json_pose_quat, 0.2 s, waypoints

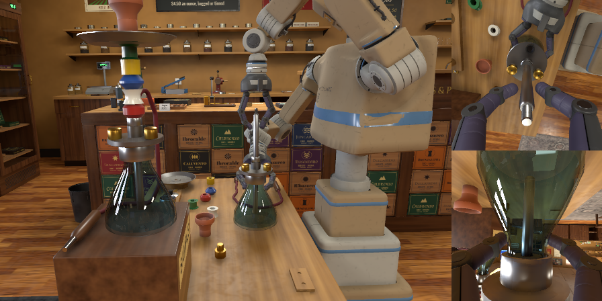R 327 63 120, 15 87 -47, -99 17 0, 50, tips 0 -32 145, 0 34 146. L 328 69 314, 0 0 -100, -97 -22 0, 22, tips 0 19 146, 0 -19 147. Base. Camera 444 1052 462, -3 -97 -22, -100 3 -1
{"right": {"position": [0.327, 0.063, 0.120], "rotation": [0.396, -0.552, 0.655, 0.331], "gripper": 0.050, "thumb": [0.000, -0.032, 0.145], "index": [0.000, 0.034, 0.146]}, "left": {"position": [0.328, 0.069, 0.314], "rotation": [0.002, -0.782, 0.624, 0.001], "gripper": 0.022, "thumb": [0.000, 0.019, 0.146], "index": [0.000, -0.019, 0.147]}, "base": [0.000, 0.000, 0.000]}

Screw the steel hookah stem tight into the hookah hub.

{"right": {"position": [0.327, 0.062, 0.117], "rotation": [0.394, -0.553, 0.656, 0.329], "gripper": 0.035, "thumb": [0.000, 0.000, 0.133], "index": [0.000, -0.013, 0.125]}, "left": {"position": [0.327, 0.069, 0.314], "rotation": [0.002, -0.893, 0.451, -0.002], "gripper": 0.023, "index": [0.000, -0.019, 0.146]}, "base": [0.000, 0.000, 0.001]}
